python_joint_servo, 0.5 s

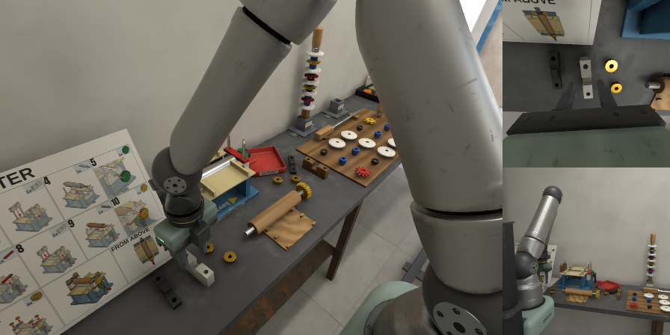R joints 13 34 35 125 -38 32 44, 433 121 67, 0 0 -100, 13 -99 0, 39. Torso joints 513. Base. Camera 111 284 569, 55 -56 -62, -70 -72 2
arm.servo_j([0.223, 0.601, 0.616, 2.174, -0.671, 0.562, 0.771])
arm.gripper.move(0.039)
torso.move(0.513)
base.move(0.000, 0.000, 0.000)

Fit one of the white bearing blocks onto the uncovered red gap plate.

arm.servo_j([0.180, 0.671, 0.558, 2.178, -0.770, 0.499, 0.855])
